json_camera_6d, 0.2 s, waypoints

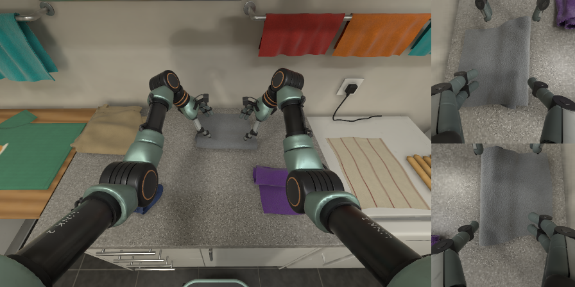R 116 -67 752, -40 48 78, 0 -85 52, 85, tips 0 -51 145, 12 50 147, -12 51 147. L -28 -79 759, 55 44 72, 0 85 -52, 85, tips 0 52 146, 12 -50 146, -12 -51 147. Base. Head 0 50. Camera 778, 0 -64 -77
{"right": {"position": [0.116, -0.067, 0.752], "rotation": [-0.915, -0.209, -0.344, -0.003, -0.851, 0.525], "gripper": 0.085, "thumb": [0.000, -0.051, 0.145], "index": [0.012, 0.050, 0.147], "middle": [-0.012, 0.051, 0.147]}, "left": {"position": [-0.028, -0.079, 0.759], "rotation": [0.838, -0.281, -0.467, -0.004, 0.855, -0.519], "gripper": 0.085, "thumb": [0.000, 0.052, 0.146], "index": [0.012, -0.050, 0.146], "middle": [-0.012, -0.051, 0.147]}, "base": [0.000, 0.000, 0.000], "head": [-0.002, 0.878]}

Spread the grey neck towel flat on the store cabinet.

{"right": {"position": [0.117, -0.065, 0.754], "rotation": [-0.916, -0.209, -0.343, -0.001, -0.852, 0.524], "gripper": 0.088, "thumb": [0.000, -0.054, 0.145], "index": [0.012, 0.053, 0.147], "middle": [-0.012, 0.054, 0.147]}, "left": {"position": [-0.028, -0.077, 0.761], "rotation": [0.838, -0.280, -0.468, -0.003, 0.855, -0.519], "gripper": 0.088, "thumb": [0.000, 0.055, 0.146], "index": [0.012, -0.053, 0.146], "middle": [-0.012, -0.054, 0.147]}, "base": [0.000, 0.000, 0.000], "head": [-0.002, 0.876]}
